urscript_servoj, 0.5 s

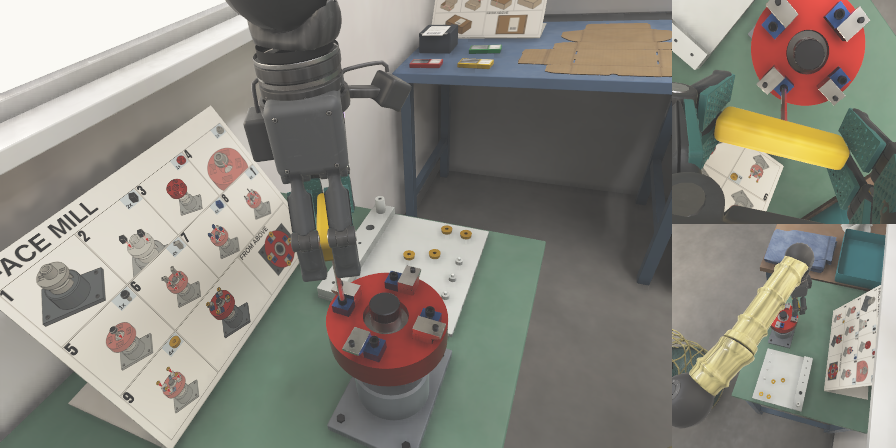R joints 110 11 81 78 -70 -89 -132, 790 135 262, 0 -1 -100, -30 95 -1, 82. Torso joints 570. Base. Camera 658 434 522, 30 -73 -61, -95 -28 -14
servoj([1.9174, 0.1941, 1.4129, 1.3671, -1.2262, -1.5603, -2.3052])
rq_move(67)
set_torso([0.570])
set_base([0.000, 0.000, 0.0000])

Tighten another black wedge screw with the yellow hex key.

servoj([1.9821, 0.1834, 1.3140, 1.3713, -1.1421, -1.4913, -1.3558])
rq_move(90)
set_base([0.000, 0.000, 0.0004])
